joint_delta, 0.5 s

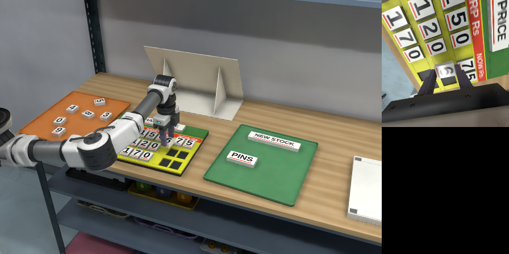R joints 60 99 -84 88 -81 95 -86, 778 -143 950, 1 1 -100, 90 44 1, 45. Torso joints 592. Base. Camera 103 -1171 1801, 51 67 -55, 79 -61 -1

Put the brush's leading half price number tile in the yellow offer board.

R508490491483486494427490 B500500500
